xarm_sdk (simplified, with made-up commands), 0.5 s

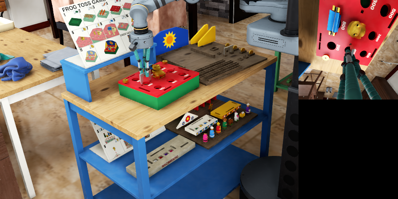R 472 495 125, 0 0 -100, -45 -89 -1, 13. Base. Camera -751 1508 816, 68 -57 -46, -67 -74 -8
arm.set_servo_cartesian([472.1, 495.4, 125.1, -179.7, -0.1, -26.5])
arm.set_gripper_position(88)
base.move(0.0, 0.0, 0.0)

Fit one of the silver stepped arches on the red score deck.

arm.set_servo_cartesian([473.1, 494.1, 112.7, -179.0, -0.3, -26.0])
arm.set_gripper_position(0)
